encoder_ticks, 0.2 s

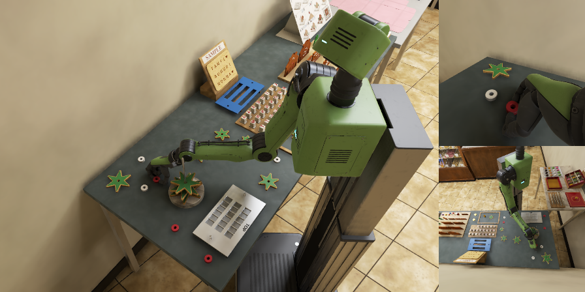R joints 15 2 75 -46 41, 607 -160 -1, 22 36 -90, 85 -53 0, 15, tips 17 24 106, 18 65 107, 6 44 72, -10 40 63. Torso joints 830. Base. Camera 336 644 1159, 1 -65 -76, -100 -2 1
2214,2073,2897,1528,2517,15,17,24,106,18,65,107,6,44,72,-10,40,63,830,0,0,2048

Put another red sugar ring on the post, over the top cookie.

2207,2083,2953,1483,2555,11,17,27,106,18,62,107,6,44,69,-10,41,61,830,0,0,2048
